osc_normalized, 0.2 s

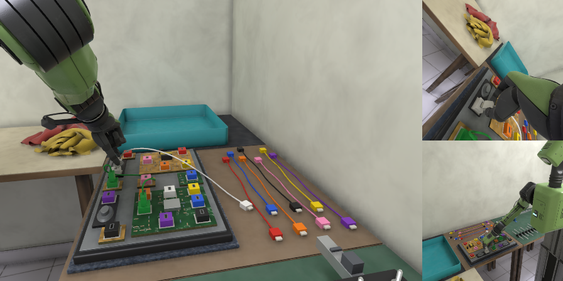R 290 -362 80, 5 -32 -95, 98 18 -1, 7, tips 16 32 124, 15 62 125, 7 45 63, -10 43 56. Base. Camera -408 -592 359, 95 -3 -32, -3 -100 -1

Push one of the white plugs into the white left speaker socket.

[-0.001, 0.015, -0.003, 0.000, 0.000, 0.000, 1.00, 0.007, 0.019, -0.007, 0.006, -0.030, -0.012, 0.000, 0.000, 0.000, 0.000, 0.000, 0.000, 0.000, 0.000, 0.000]
